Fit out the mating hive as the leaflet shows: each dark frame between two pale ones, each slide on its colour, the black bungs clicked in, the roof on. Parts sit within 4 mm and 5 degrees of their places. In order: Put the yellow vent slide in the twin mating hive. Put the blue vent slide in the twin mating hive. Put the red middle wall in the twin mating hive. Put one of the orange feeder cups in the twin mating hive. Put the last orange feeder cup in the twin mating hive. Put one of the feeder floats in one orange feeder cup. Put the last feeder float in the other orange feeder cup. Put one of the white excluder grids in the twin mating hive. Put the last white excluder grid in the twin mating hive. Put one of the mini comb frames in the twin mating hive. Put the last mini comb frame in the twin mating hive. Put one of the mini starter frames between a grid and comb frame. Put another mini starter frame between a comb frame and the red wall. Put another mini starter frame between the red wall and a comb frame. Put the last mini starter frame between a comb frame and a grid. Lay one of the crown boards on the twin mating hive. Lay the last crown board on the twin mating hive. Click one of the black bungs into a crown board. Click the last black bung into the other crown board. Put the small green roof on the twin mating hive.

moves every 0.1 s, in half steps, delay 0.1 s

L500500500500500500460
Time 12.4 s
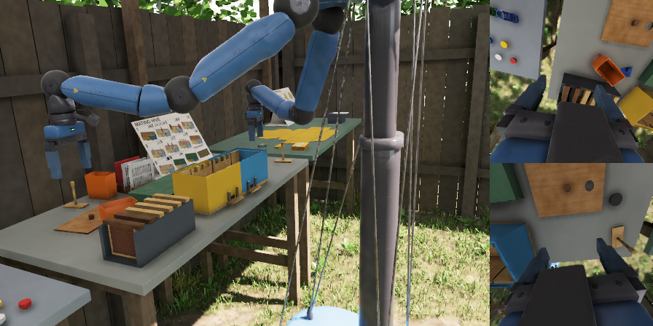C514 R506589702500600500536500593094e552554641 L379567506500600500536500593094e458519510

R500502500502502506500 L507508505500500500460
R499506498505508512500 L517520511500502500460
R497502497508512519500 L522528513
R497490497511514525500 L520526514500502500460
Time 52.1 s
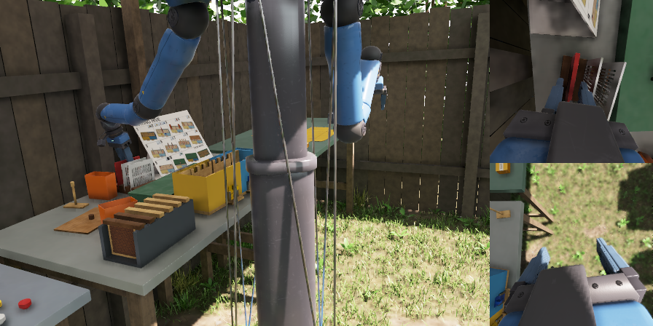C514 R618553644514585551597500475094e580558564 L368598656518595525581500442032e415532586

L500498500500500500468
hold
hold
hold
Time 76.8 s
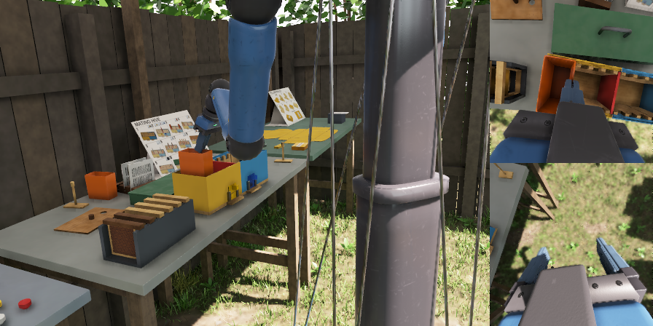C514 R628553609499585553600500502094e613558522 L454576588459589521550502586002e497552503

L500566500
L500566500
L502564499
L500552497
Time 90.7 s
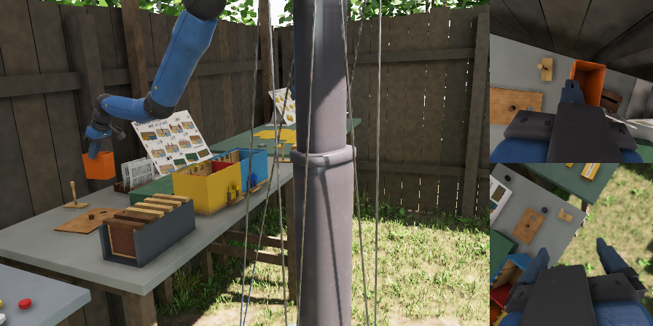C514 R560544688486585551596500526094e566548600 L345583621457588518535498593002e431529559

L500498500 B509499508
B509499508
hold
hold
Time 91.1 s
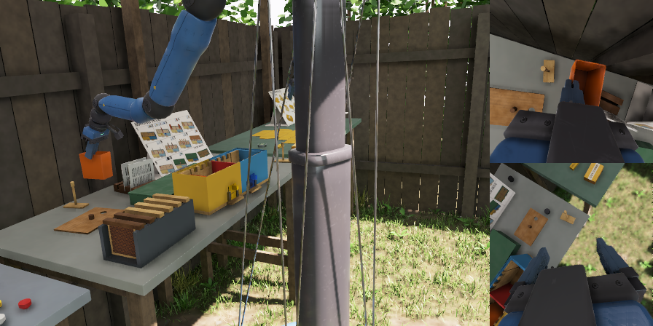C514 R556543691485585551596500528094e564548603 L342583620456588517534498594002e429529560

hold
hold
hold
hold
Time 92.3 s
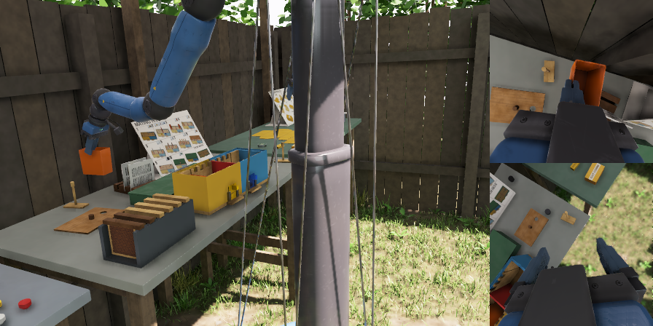C514 R556543691485585551596500528094e564548603 L343576620456588518534498594002e430530559

L580440511500504500500
L593454513500504500500
L599468515500504500500
L602476516500504500500
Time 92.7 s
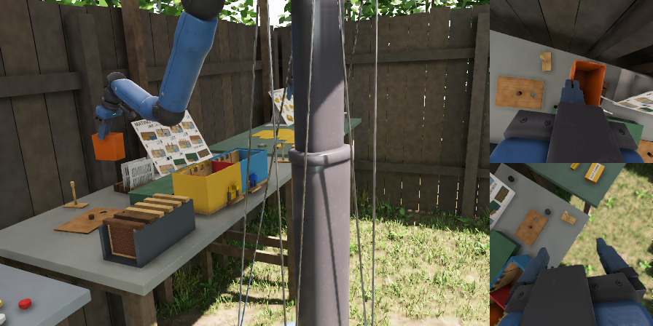C514 R556544692485585551596500528094e564548603 L359564622457588519537498593002e439536557

L604486517499504498500
L603492520499504498500
L603494520500504500500
L605498522500504500500
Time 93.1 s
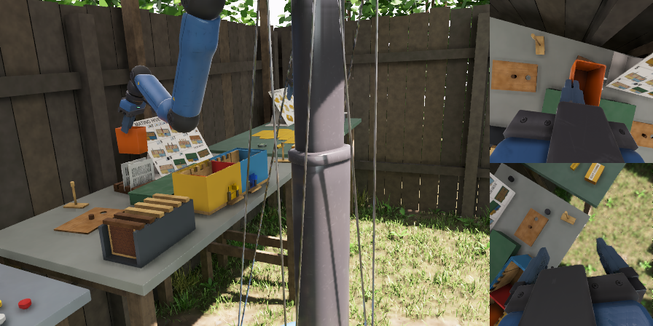C514 R556543692485585551596500528094e564548603 L382560626457588520540498592002e450541555

L605500522500504500500
L602500521502504499500
L603500523502504499500
L603502523
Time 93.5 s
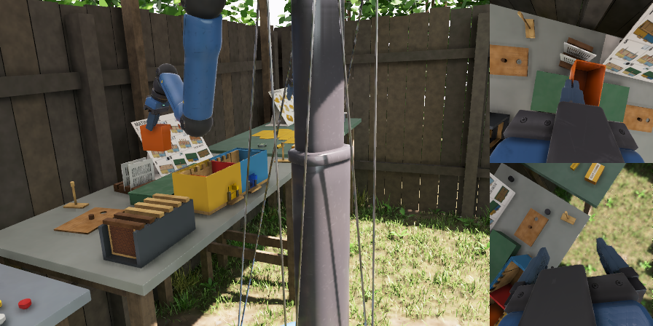C514 R556543692485585551596500528094e564548603 L405560630458588522543498590002e460544553

L602502524500504500500
L600504523499504498500
L603504523499504498500
L603504523502504499500
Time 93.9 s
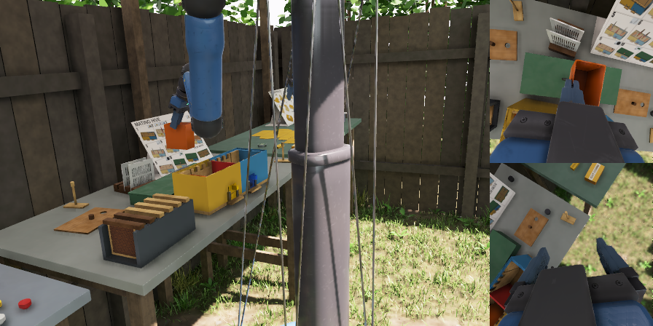C514 R556543692485585551596500528094e564548603 L427560635458588523545498589002e468545553

L600502523502504499500
L602502524
L602502524500502500500
L602504524500504500500
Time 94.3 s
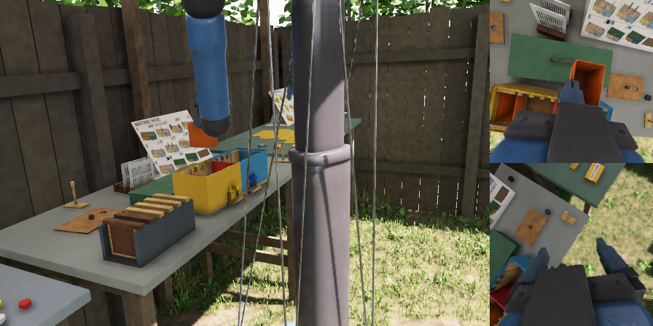C514 R556543692485585551596500528094e564548603 L450561640459588524547498588002e475545554

L602504524
L602504524500504497500
L599506521502506499500
L593510521
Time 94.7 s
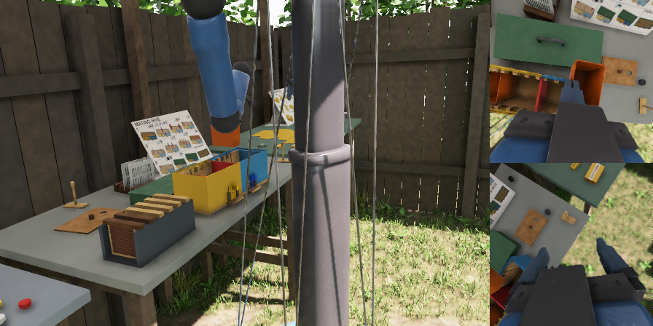C514 R556543692485585551596500528094e564548603 L473562645460588525549498587002e482543559

L571516516
L545522509
L521516503
hold
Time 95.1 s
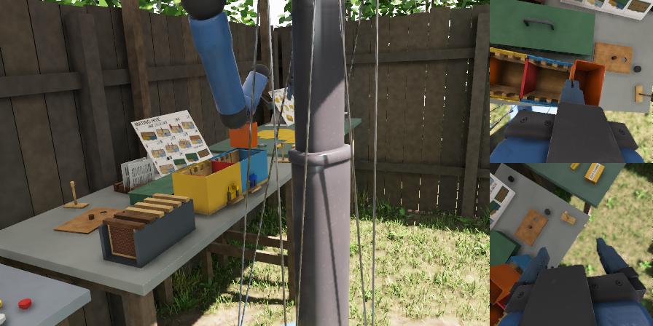C514 R556543692485585551596500528094e564548603 L489566648460588526550498586002e488541562

hold
hold
hold
hold
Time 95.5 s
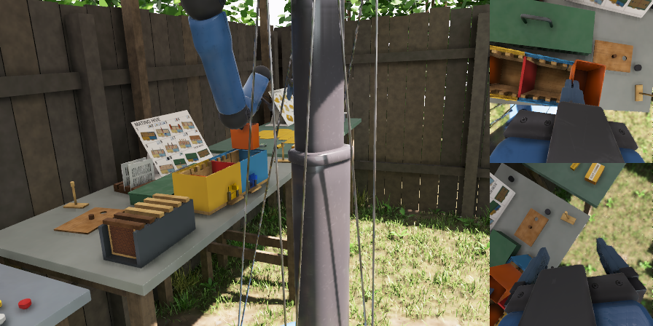C514 R556543692485585551596500528094e564548603 L489567648460588526551498586002e488541561

hold
L500514497498502501500
L499526493
L499528493
L500528497
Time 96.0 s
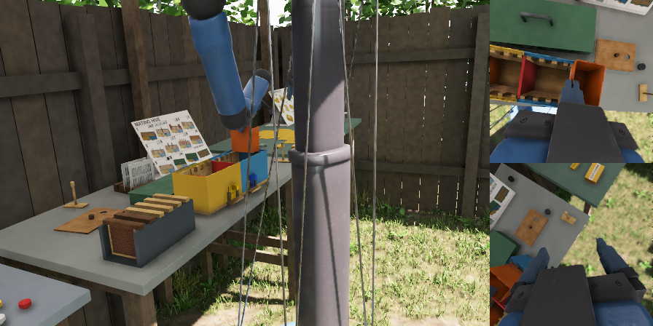C514 R556543692485585551596500528094e564548603 L489570647460588525551499586002e488541560

L502538499499500498500
L500550500
L499560498
L500566500
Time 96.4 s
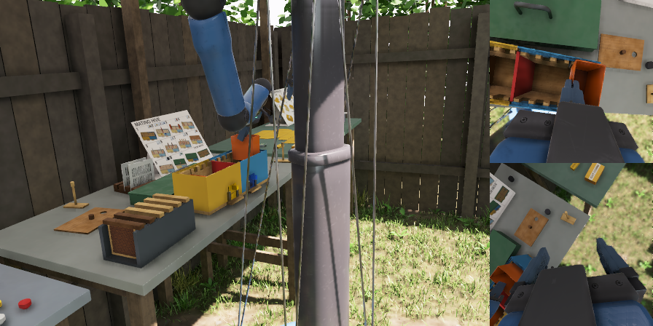C514 R556543692485585551596500528094e564548603 L489580647460588525551499586002e487542559

L500570500
L500566497
L500552497
L502538499
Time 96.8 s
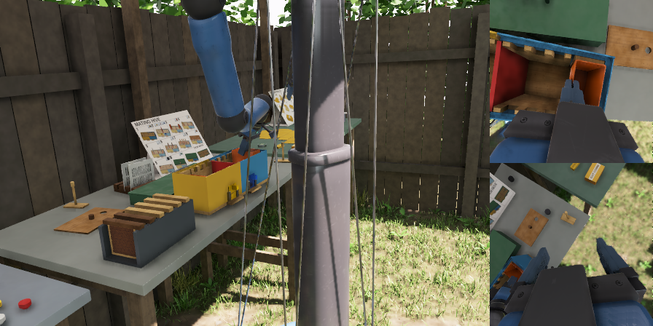C514 R556543692485585551596500528094e564548603 L489595647460588525551499586002e487543557

L500526500
L500518500
L500510500
hold
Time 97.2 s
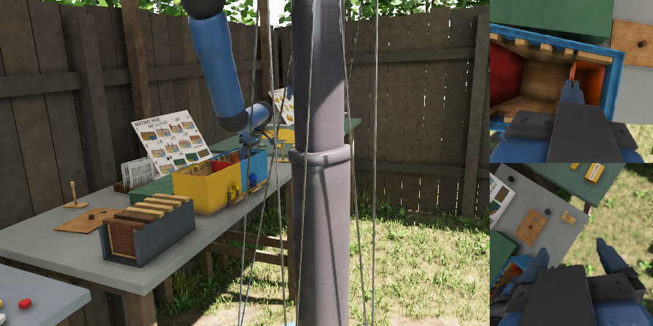C514 R556543692485585551596500528094e564548603 L489601647460588525551499586002e487543557

hold
hold
L499502498500500500512
hold
hold
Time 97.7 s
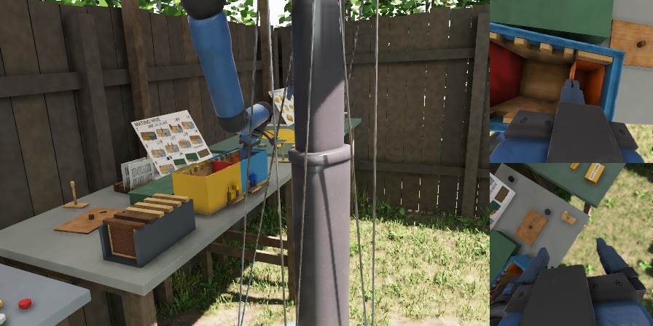C514 R556543692485585551596500528094e564548603 L489601647460588526551498586002e487543557

hold
hold
hold
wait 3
R491518518500492500460 L500478500
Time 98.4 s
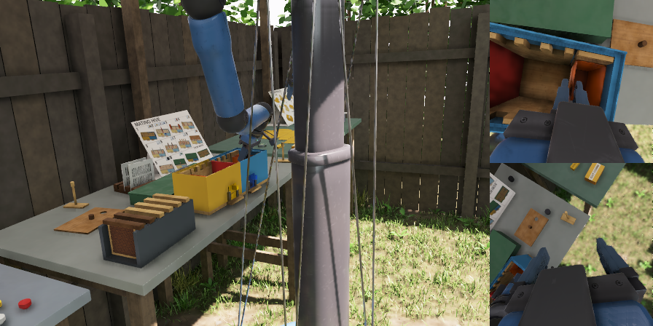C514 R556543692485585551596500528094e564548603 L489601647460588525551498586014e487543557

R483540538500484500460 L500456500
R476556555499478498460 L500442500
R470564564499472498500 L496436498
R469566568500468500500 L477442485
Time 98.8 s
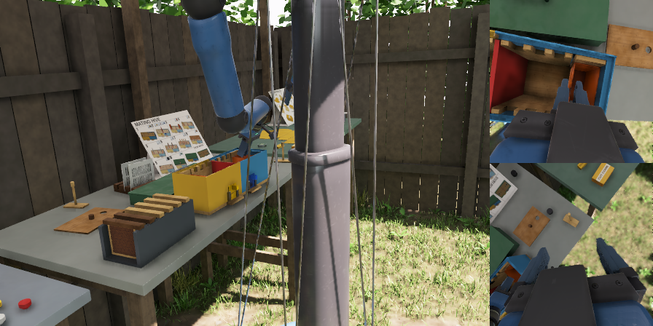C514 R553551699480585548592500538094e564548606 L489593647461588526551498586014e486543556

R469566566500468500464 L454452468
R469566563500468500500 L433458452
R468566561500468500500 L423462442498500501500
R469568563500468500500 L418464441498502501500
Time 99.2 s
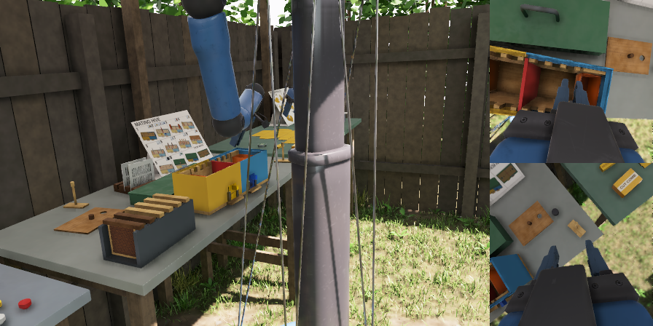C514 R546566714469586541580500559054e564545615 L480581641461588526552498586014e482546550

R470570564500468500500 L417464442500502503500
R472572560499468498500 L417468442501502504500
R476572555500470497500 L416468440500502503500
R483562538502478499500 L416468440500502503500
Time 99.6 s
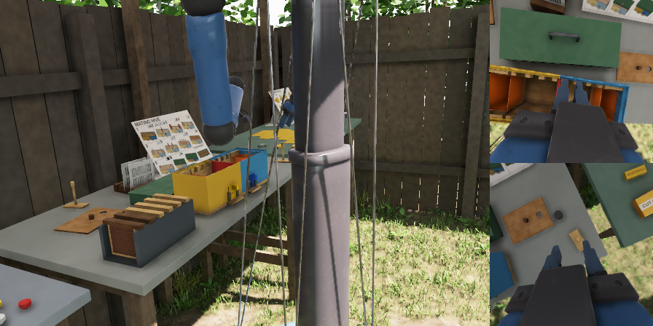C514 R540582728461586532564501577044e563538629 L462573628460588527553498585014e477549538

R490546522502486499500 L416468440500504503500
R495524510 L414470439
R500504503500498500500 L416470438501502504500
L417470439501502504500
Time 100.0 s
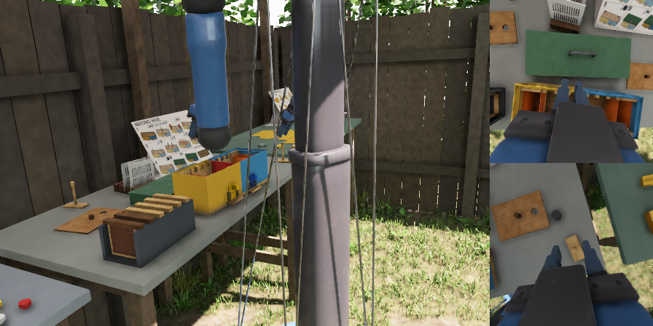C514 R537593734458587527554500584044e563532638 L443566616460588528555499583014e474550528

L418470441500502503500
R500500500 L417468442500504503500
L414470442500504503500
L414470442501502504500
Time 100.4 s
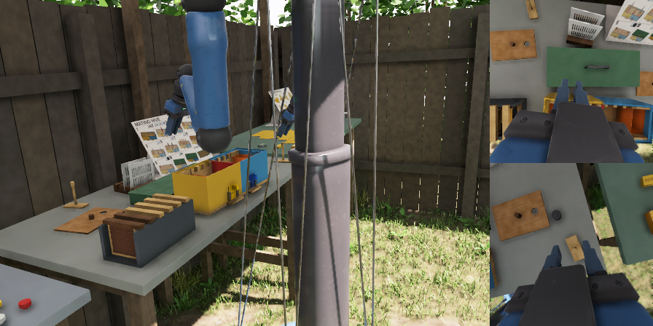C514 R537593734458586527554500584044e563532639 L425560602460587530558499582014e475551522

L416470440501502504500
L416470440500502503500
L416470440500502503500
L416470440500502503500
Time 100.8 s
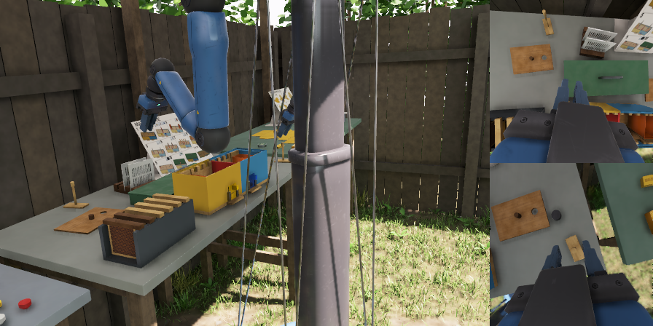C514 R537593734458587527554500584044e563532638 L406553590459586531560499580014e473551524

L417470442500502503500
L417470442
L420472442
L433476452
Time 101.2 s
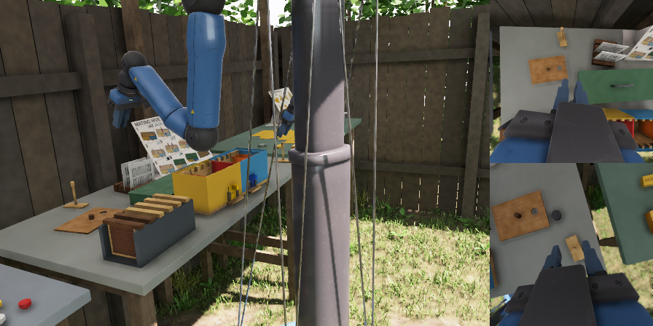C514 R537593734458587527554500584044e563532638 L387546577458585532561500579014e464550528

L452482465
L476490481
L492496494
hold
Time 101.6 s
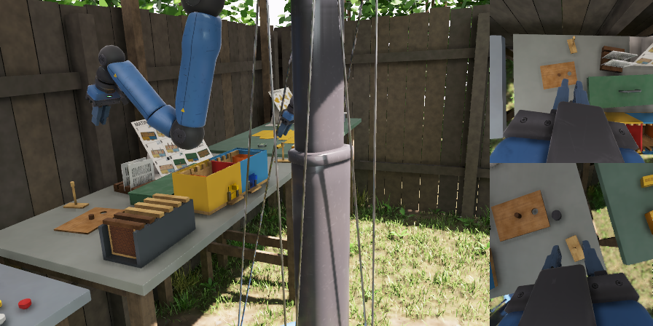C514 R537593734458587527554500584044e563532638 L376543569458585532561500579014e455548530

L501500502
hold
hold
hold
